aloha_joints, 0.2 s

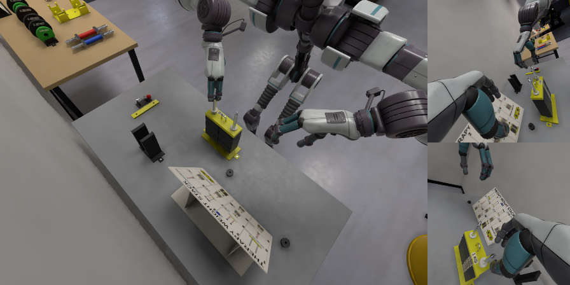R joints 149 52 -109 131 84 -54 45, 576 -63 334, 0 0 -100, 77 64 0, 44, tips 22 25 153, 34 90 154, 9 90 154. L joints 149 83 -107 124 114 -47 -15, 596 266 386, 18 -24 -95, -58 76 -30, 66, tips 22 -15 153, 30 -101 154, 5 -102 155. Torso joints 438. Base. Camera 983 300 881, -38 -33 -87, -70 72 3
[2.593, 1.444, -1.859, 2.163, 1.990, -0.813, -0.259, 0.56, 0.022, -0.015, 0.153, 0.030, -0.101, 0.154, 0.005, -0.102, 0.155, 2.605, 0.907, -1.902, 2.288, 1.461, -0.942, 0.779, 0.37, 0.022, 0.025, 0.153, 0.034, 0.090, 0.154, 0.009, 0.090, 0.154, 0.438, 0.000, 0.000, 0.000]

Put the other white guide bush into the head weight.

[2.593, 1.443, -1.860, 2.162, 1.990, -0.812, -0.259, 0.56, 0.022, -0.014, 0.154, 0.030, -0.101, 0.155, 0.005, -0.101, 0.154, 2.584, 0.908, -1.910, 2.293, 1.430, -0.933, 0.792, 0.35, 0.022, 0.028, 0.153, 0.034, 0.090, 0.154, 0.009, 0.088, 0.154, 0.438, 0.000, 0.000, 0.000]
